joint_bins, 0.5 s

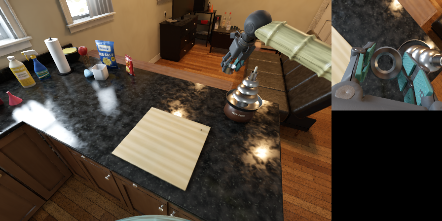R joints 95 30 100 85 81 81 31, 922 -51 378, 38 17 -91, 40 -92 -1, 54. Torso joints 800. Base. Head 18 42. Camera 130 25 741, 70 23 -67, 31 -95 0

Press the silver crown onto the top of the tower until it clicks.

131 130 130 82 132 128 95 102 127 128 128 128 128 128
